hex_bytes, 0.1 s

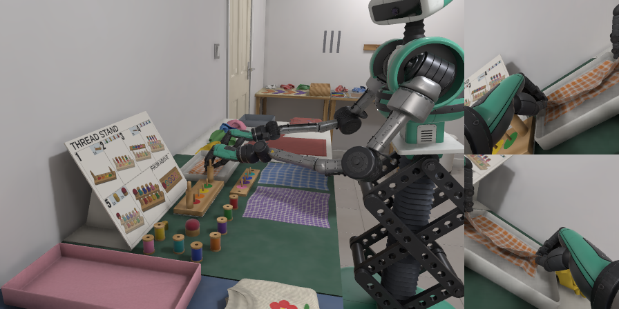R -30 443 1467, -62 79 -3, -79 -61 9, 0, tips 14 39 125, 19 50 125, 4 47 125, -13 47 122, -27 48 110. L -74 442 1271, -56 78 28, 75 62 -24, 0, tips 14 -43 124, 20 -51 126, 4 -45 124, -13 -47 122, -28 -49 109. Base. Camera 496, 0 30 95, 100 -1 0

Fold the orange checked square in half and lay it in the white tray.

8077EE8088028097F5FFF7F57A381D80B85181B7FA85480B8008348007F982080080280F808800800800FFF7FE86181F8097A981B7FC7B68138007C58007F37CF807800800800
